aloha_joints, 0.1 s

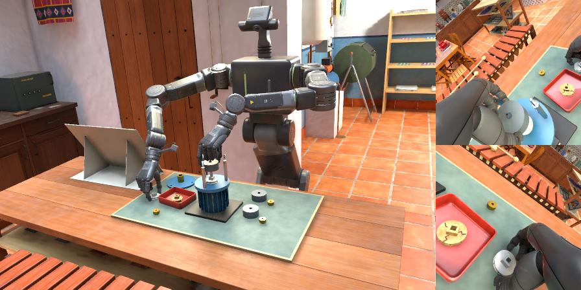R joints 74 49 -101 82 54 -35 54, 570 -271 867, -1 11 -99, 100 4 0, 33, tips 15 14 124, 15 79 125, 6 43 74, -10 40 66, -22 39 60. L joints 87 23 -90 86 65 -58 49, 563 2 1040, -4 -10 -99, -93 38 0, 35, tips 15 -13 124, 15 -80 125, 6 -45 62, -10 -43 56, -22 -42 51. Torso joints 373. Base. Camera 1573 611 1519, -82 -47 -33, -47 88 -7
[1.524, 0.405, -1.564, 1.494, 1.137, -1.017, 0.853, 0.37, 0.015, -0.013, 0.124, 0.015, -0.080, 0.125, 0.006, -0.045, 0.062, -0.010, -0.043, 0.056, -0.022, -0.042, 0.051, 1.288, 0.852, -1.756, 1.436, 0.942, -0.603, 0.948, 0.34, 0.015, 0.014, 0.124, 0.015, 0.079, 0.125, 0.006, 0.043, 0.074, -0.010, 0.040, 0.066, -0.022, 0.039, 0.060, 0.373, 0.000, 0.000, 0.000]

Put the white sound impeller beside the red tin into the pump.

[1.477, 0.401, -1.578, 1.483, 1.089, -0.980, 0.864, 0.21, 0.016, -0.025, 0.123, 0.016, -0.068, 0.124, 0.006, -0.045, 0.063, -0.010, -0.043, 0.056, -0.021, -0.041, 0.051, 1.286, 0.851, -1.755, 1.432, 0.940, -0.600, 0.947, 0.09, 0.015, 0.025, 0.124, 0.015, 0.070, 0.125, 0.006, 0.044, 0.074, -0.010, 0.040, 0.066, -0.021, 0.039, 0.060, 0.373, 0.000, 0.000, 0.000]
